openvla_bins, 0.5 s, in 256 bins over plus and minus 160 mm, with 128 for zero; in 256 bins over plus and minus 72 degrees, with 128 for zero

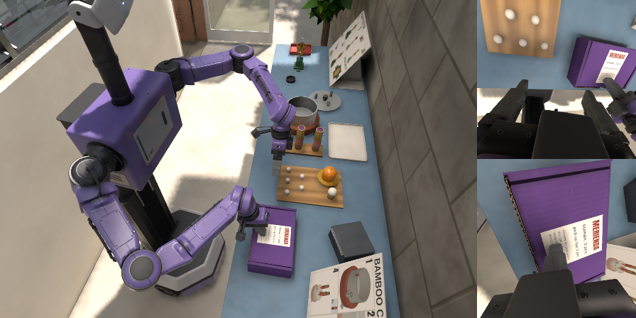R 85 256 1021, 37 64 67, 91 -11 -40, 0. L 145 19 1071, -1 82 58, -19 57 -80, 94. Base. Camera 1042, -4 -64 -77

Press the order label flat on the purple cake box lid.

132 121 119 128 128 128 0 128 128 128 128 128 128 255 128 128 128
